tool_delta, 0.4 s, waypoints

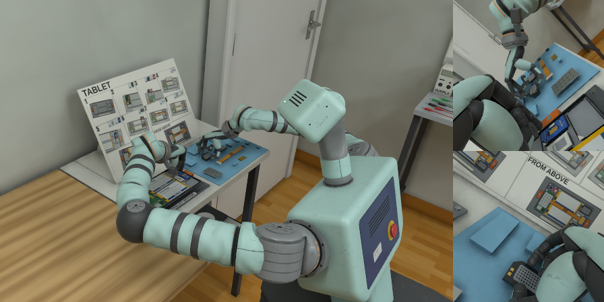R 9 812 1297, -18 95 -26, -82 0 58, 15, tips 14 20 91, 15 57 92, 5 37 58. L -68 767 1151, 17 95 28, -48 32 -81, 0, tips 18 -37 67, 15 -40 104, 5 -37 62. Base. Camera 814, 5 52 86, 100 -10 0

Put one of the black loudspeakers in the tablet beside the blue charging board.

R501500498500500500485t500504498i501495499m500500496 L497506497t500500500i500500500m500501500 B500500500
